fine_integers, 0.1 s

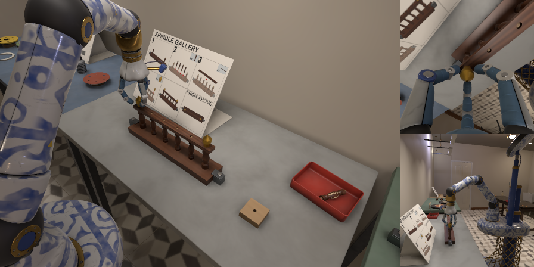R 505 310 142, 1 -1 -100, -93 -36 -1, 33, tips 0 -24 146, 21 12 146, -22 13 146. Base. Camera 128 -358 616, 55 54 -64, 72 -70 3
50506,31028,14177,25951,-17702,179,3339,0,-2447,14621,2128,1213,14605,-2156,1287,14618,0,0,0

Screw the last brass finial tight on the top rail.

50516,31063,14270,27851,-14373,146,3326,0,-2405,14618,2128,1221,14599,-2169,1287,14613,-1,-1,0
